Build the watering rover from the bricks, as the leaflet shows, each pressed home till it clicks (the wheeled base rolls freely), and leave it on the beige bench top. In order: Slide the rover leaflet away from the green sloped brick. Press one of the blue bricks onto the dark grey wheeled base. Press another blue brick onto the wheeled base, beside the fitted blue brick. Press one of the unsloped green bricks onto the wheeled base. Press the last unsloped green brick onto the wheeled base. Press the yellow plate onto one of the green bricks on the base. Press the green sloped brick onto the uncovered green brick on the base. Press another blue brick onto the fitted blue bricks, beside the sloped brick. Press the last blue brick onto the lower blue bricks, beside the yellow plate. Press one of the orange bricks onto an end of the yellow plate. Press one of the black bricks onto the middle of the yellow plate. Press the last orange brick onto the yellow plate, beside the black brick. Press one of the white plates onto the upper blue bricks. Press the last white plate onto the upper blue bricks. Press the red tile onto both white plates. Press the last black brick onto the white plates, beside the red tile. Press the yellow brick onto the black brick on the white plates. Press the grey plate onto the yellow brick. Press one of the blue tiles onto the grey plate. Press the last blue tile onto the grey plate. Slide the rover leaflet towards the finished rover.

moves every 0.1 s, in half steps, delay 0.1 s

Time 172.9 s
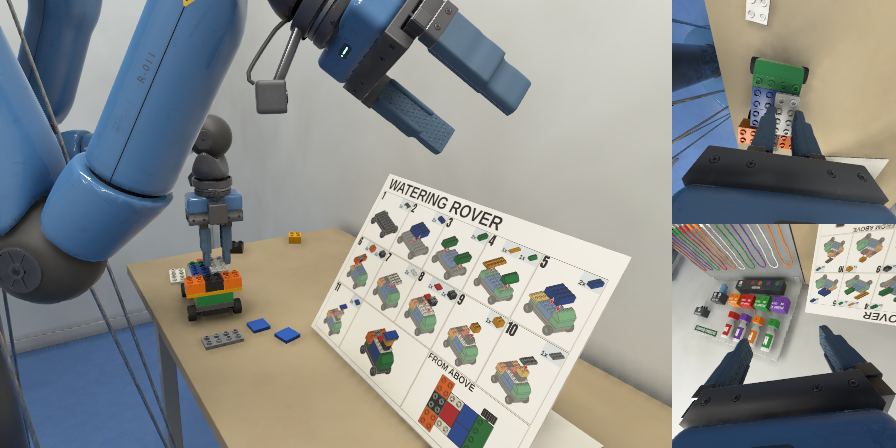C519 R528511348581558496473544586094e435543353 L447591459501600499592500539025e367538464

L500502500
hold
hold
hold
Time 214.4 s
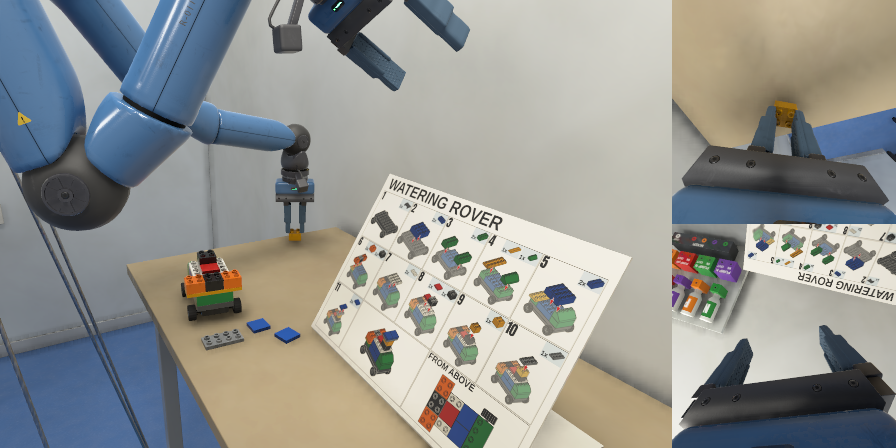C519 R525500391579558518451544575094e434531370 L477603543500600500400500493025e416521497

L469420432498528501500
L461420412498536501500
L456430399498544501500
L455444392498546501500
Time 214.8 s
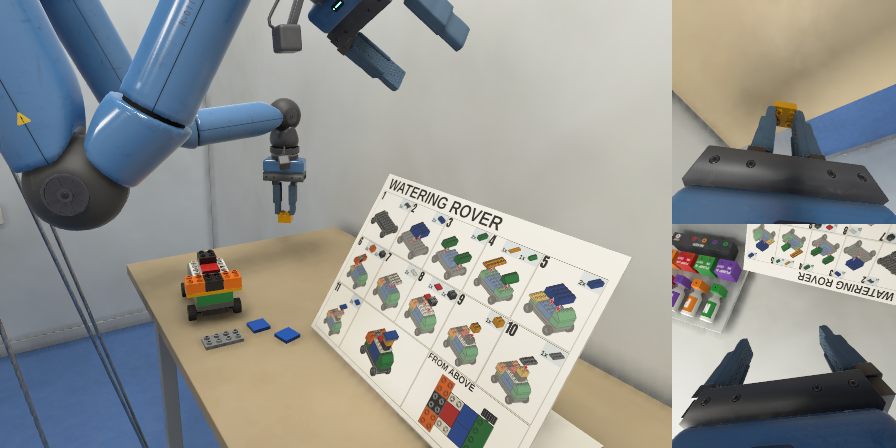C519 R525499391579558518451544575094e434531370 L471587529501600500401501514025e404529485

L455464391499548503500
L452480390499548503500
L452492390498548501500
L452498390498548501500
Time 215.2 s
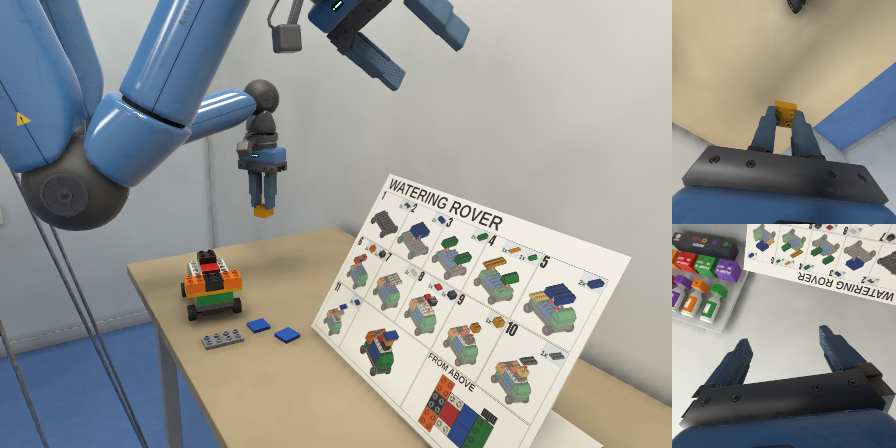C519 R525499391579558518451544575094e434531370 L461578505500600501412500548025e389534473

L452500390498548501500
L453502392498546501500
L456502399498544501500
L462500409498540501500
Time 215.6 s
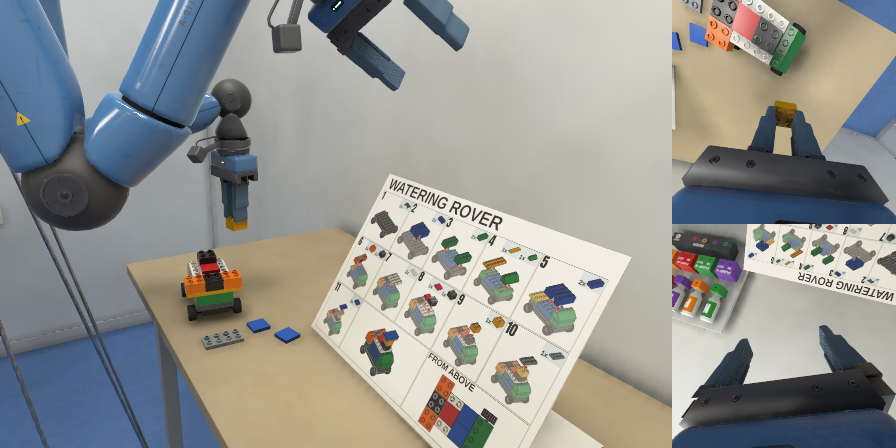C519 R525499391579558518451544575094e434531370 L450577481500600501435500576025e373535467

L468500426497532499500
L474502441497526499500
L482502457498518501500
L491504473500512500500
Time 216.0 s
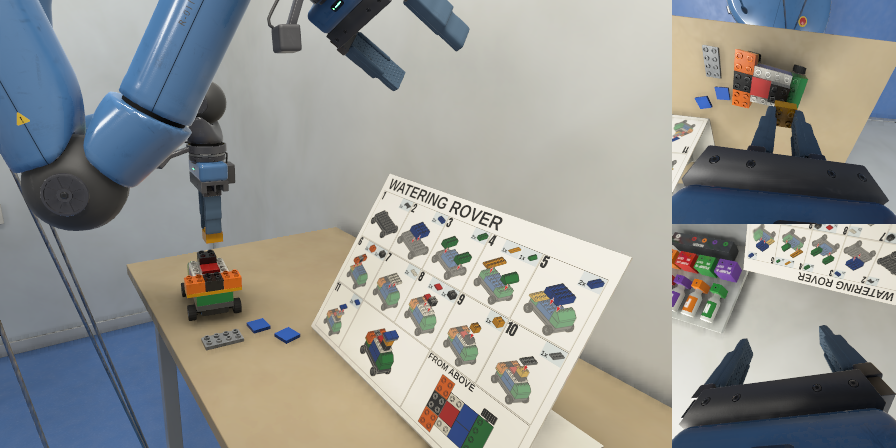C519 R525499391579558518451544575094e434531370 L443577464500600500457500590025e364534468

L495508487
L498510496
L498508501
hold
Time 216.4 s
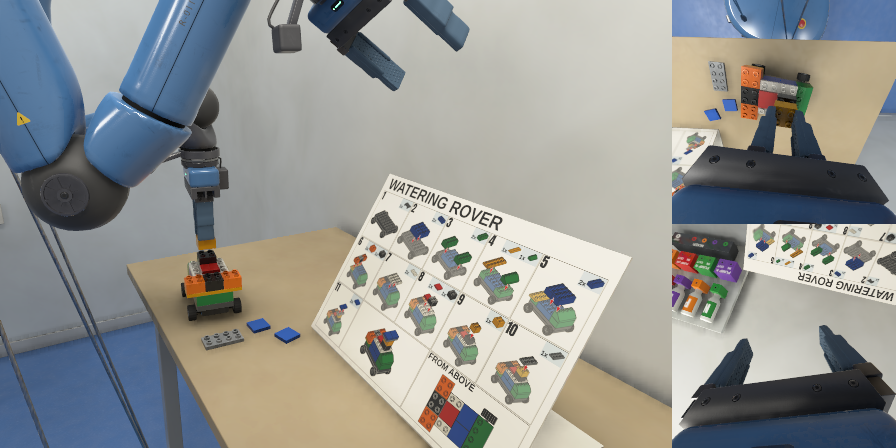C519 R525499391579558518451544575094e434531370 L442579460500600500461500592025e363534469

hold
hold
L498504501
L499508503
L499508503
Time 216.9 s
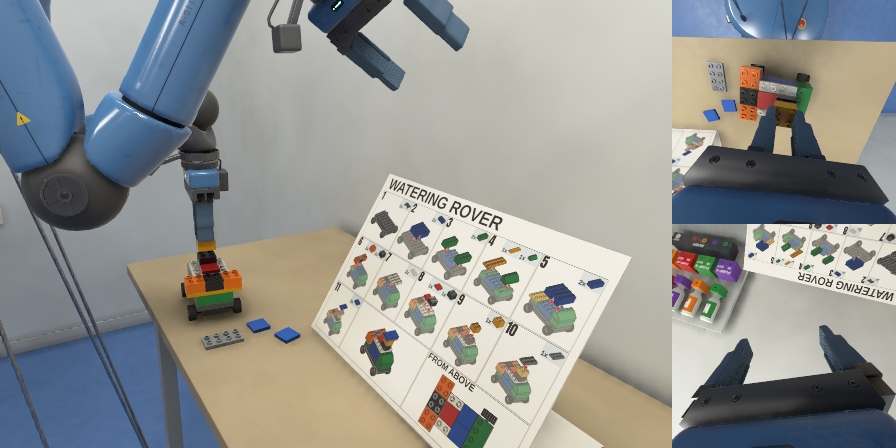C519 R525499391579558518451544575094e434531370 L441580461500600500461500592025e363534469

L498508501
L498506501
L500504500
hold
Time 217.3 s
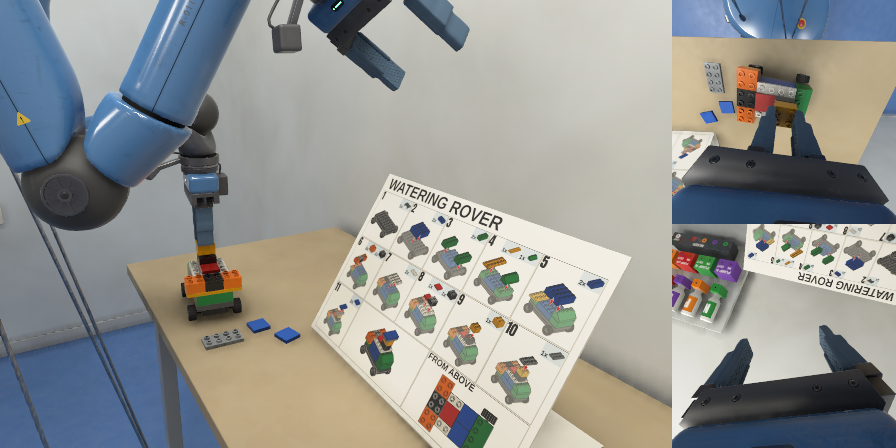C519 R525499391579558518451544575094e434531370 L441581461500600500461500592025e362534468

hold
hold
hold
L500498500
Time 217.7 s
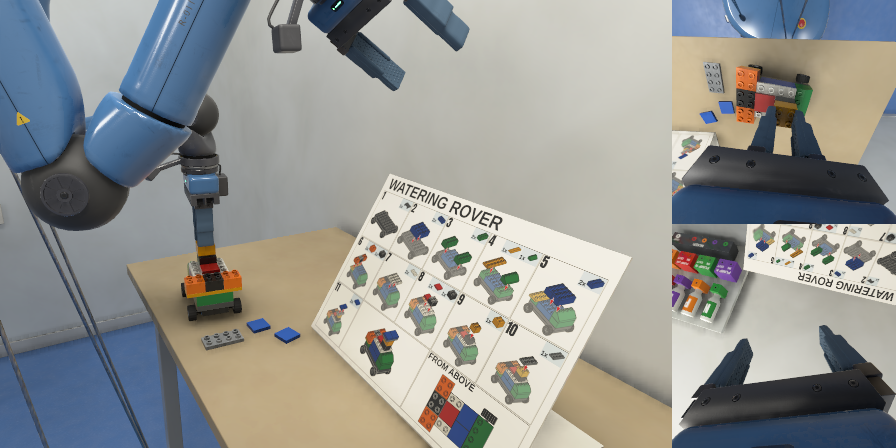C519 R525499391579558518451544575094e434531370 L441582461500600500461500592025e362534468

L500496500
hold
L502498499
L502500499
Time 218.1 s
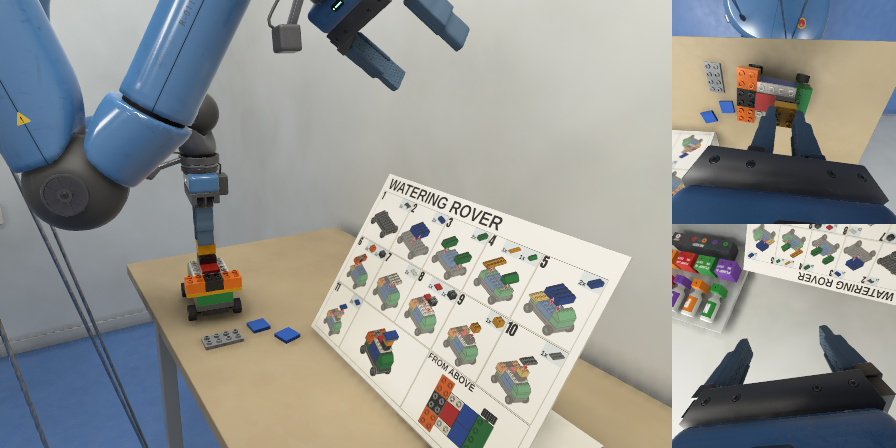C519 R525499391579558518451544575094e434531370 L441581461500600500461500592025e362534468

L500502500
L500504500
hold
hold
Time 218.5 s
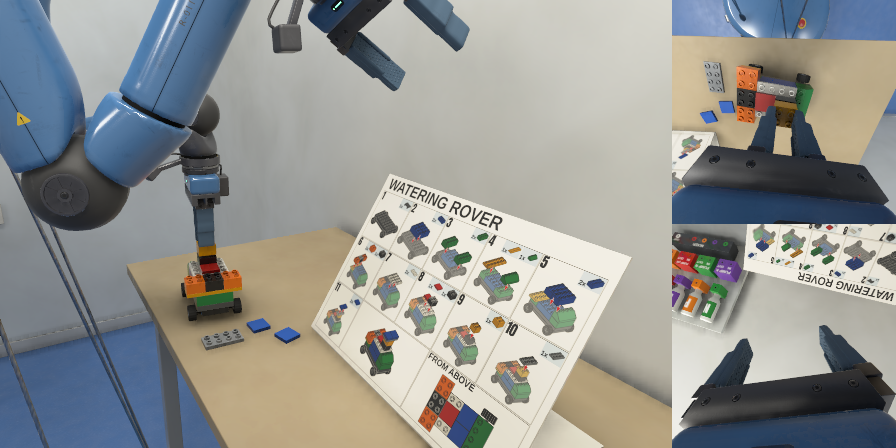C519 R525499391579558518451544575094e434531370 L441582461500600500461500592025e362534468

hold
L500504500
L500510500
L500514500
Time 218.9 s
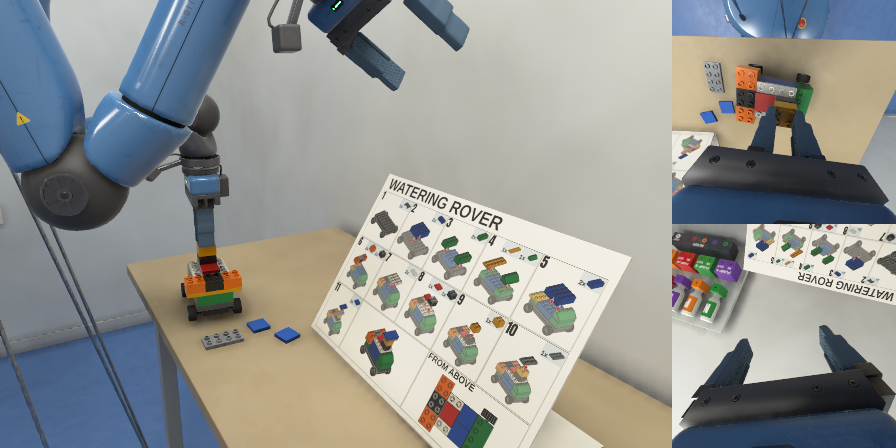C519 R525499391579558518451544575094e434531370 L441582461500600500461500592025e362534468

L498516501
L498514501
L498516501
hold
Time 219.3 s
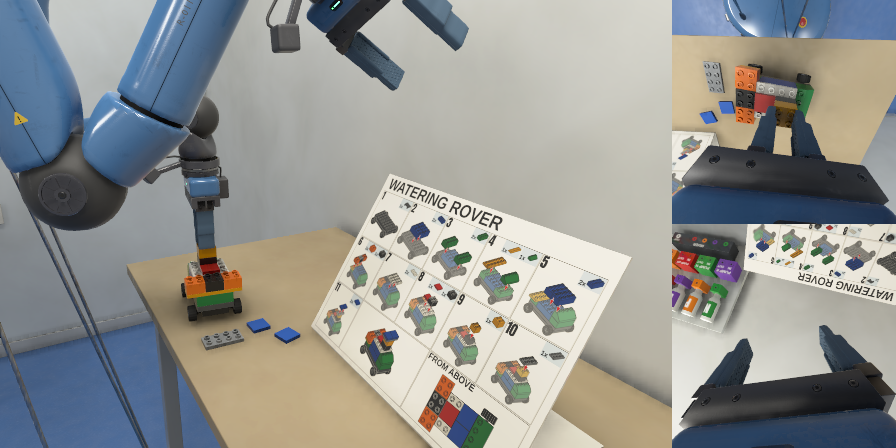C519 R525499391580558518451544575094e434531370 L442583461501600500461500592025e362534469

hold
L499508503
L499500503501500502510
L498498501500500500508
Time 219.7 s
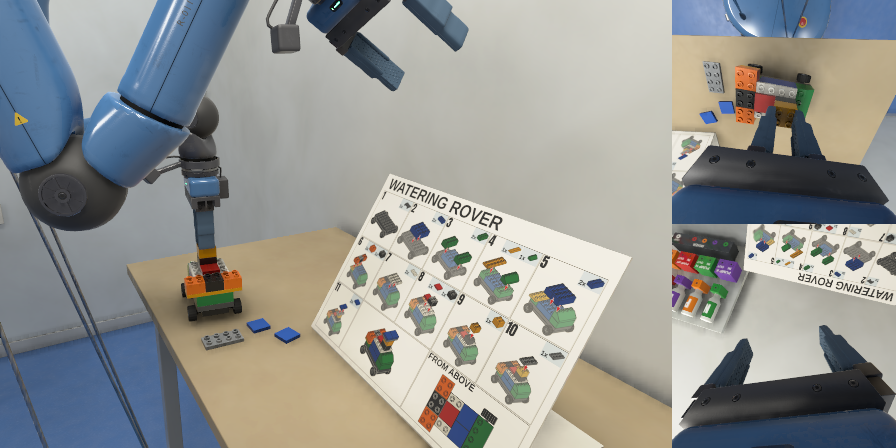C519 R525500391579558518451544575094e434531370 L442583461501600500461500592025e362534469

hold
hold
L499496498501500502512
L502486495
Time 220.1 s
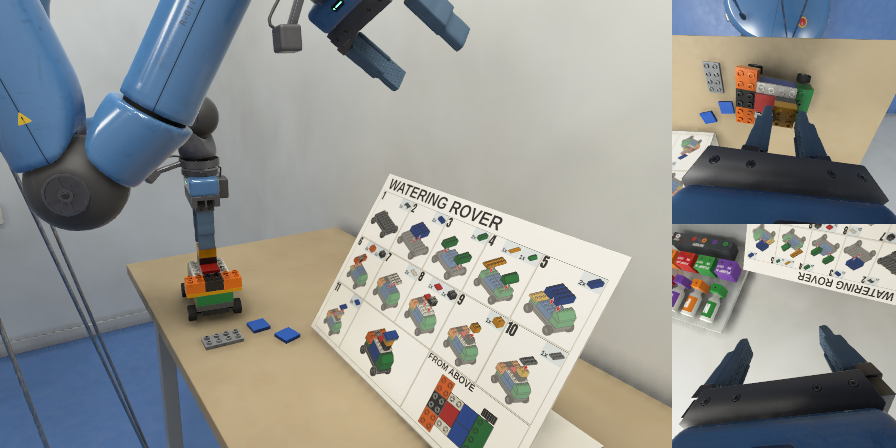C519 R525499391579558518451544575094e434531370 L441583461501600500461500592033e362534469

L505478488500498500500
L511480469
L519486450500496500500
L528496427500494500500
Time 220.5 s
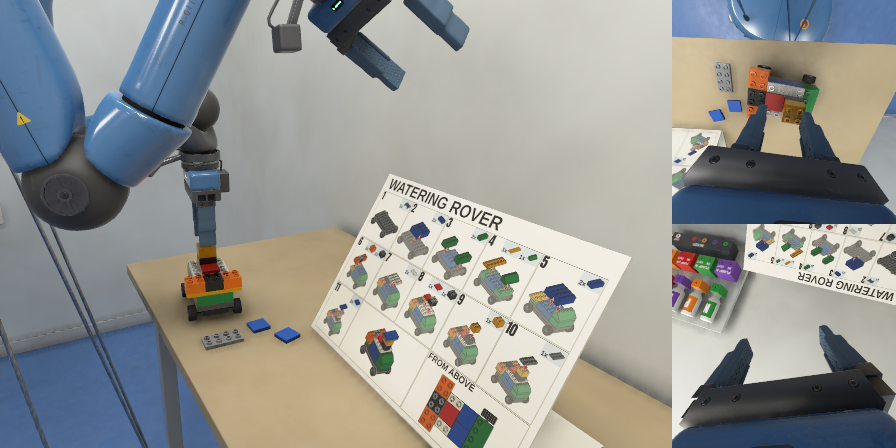C519 R525499391579558518451544575094e434531370 L443579456501600500460500592047e364534469

L533508411498494501500
L533528406498492501500
L531546412500492500500
L528560427500494500500
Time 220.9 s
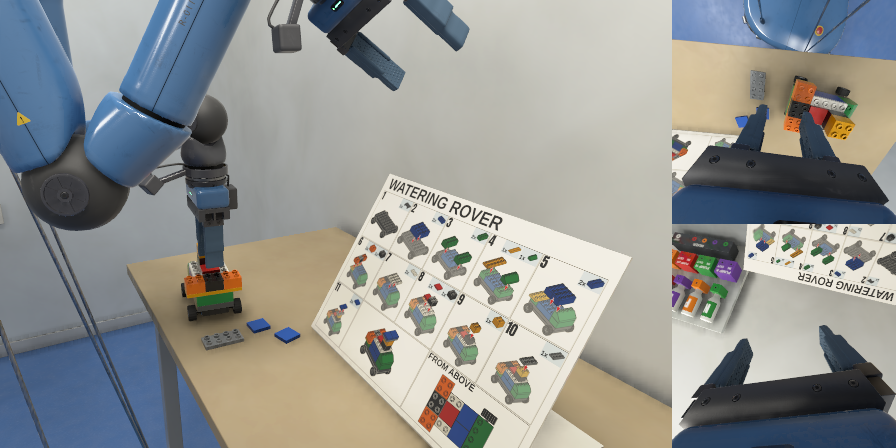C519 R525499391579558518451544575094e434531370 L450583437500600501455500589047e376535467

L522568443497496499500
L514562461497498499500
L508548476
L505532488
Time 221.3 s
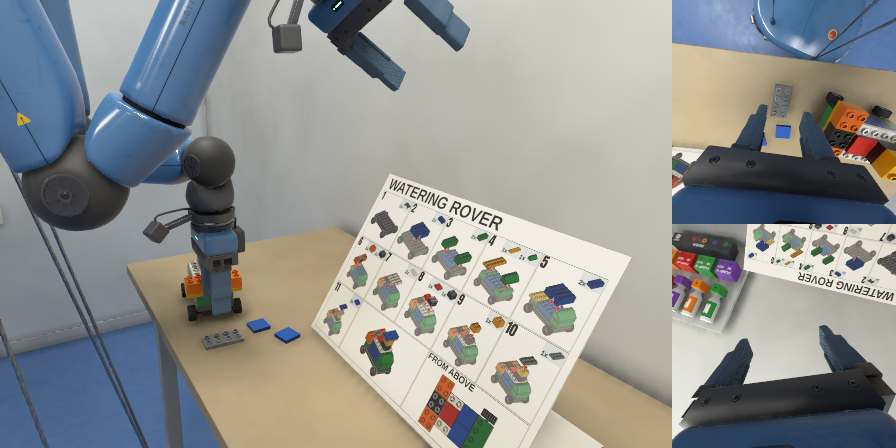C519 R525499391579558518451544575094e434531370 L454596425500600500453499588047e384535463

L501520497500498500500
hold
L500502500
hold
